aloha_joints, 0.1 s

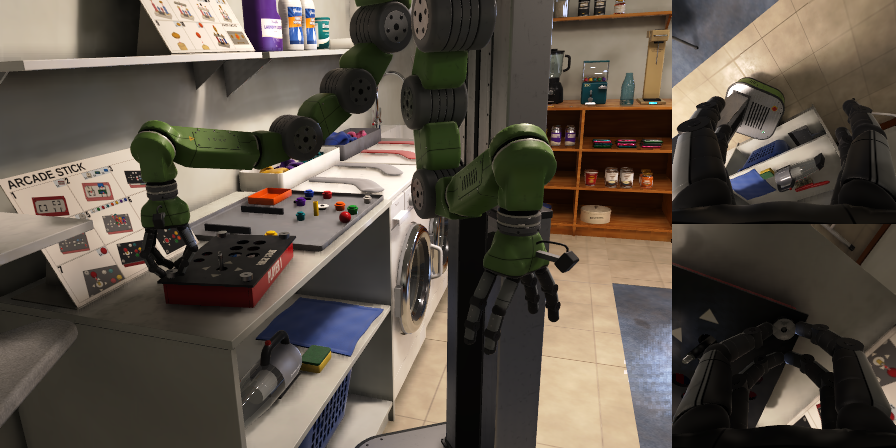R joints -20 37 10 54 136 125 160, 602 -5 71, 0 0 -100, 100 -6 0, 22, tips 19 -19 146, 18 20 147, -18 7 143, -18 -7 142. L joints 89 -30 31 117 105 165 -141, 86 440 75, 0 0 -100, 92 39 0, 126, tips 18 74 147, 18 -74 147, -18 -74 147, -18 74 147. Torso joints 801. Base. Camera 498 1123 477, -20 -93 -29, -97 22 -5
[1.554, -0.526, 0.548, 2.041, 1.832, 2.877, -2.469, 1.00, 0.018, 0.074, 0.147, 0.018, -0.074, 0.147, -0.018, -0.074, 0.147, -0.018, 0.074, 0.147, -0.355, 0.642, 0.167, 0.949, 2.372, 2.184, 2.790, 0.18, 0.019, -0.019, 0.146, 0.018, 0.020, 0.147, -0.018, 0.007, 0.143, -0.018, -0.007, 0.142, 0.801, 0.000, 0.000, 0.000]

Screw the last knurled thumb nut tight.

[1.554, -0.526, 0.548, 2.041, 1.832, 2.877, -2.469, 1.00, 0.018, 0.074, 0.147, 0.018, -0.074, 0.147, -0.018, -0.074, 0.147, -0.018, 0.074, 0.147, -0.351, 0.676, 0.173, 0.880, 2.401, 2.138, 2.387, 0.20, 0.019, -0.020, 0.146, 0.018, 0.022, 0.147, -0.018, 0.009, 0.143, -0.018, -0.009, 0.142, 0.801, 0.000, 0.000, 0.001]
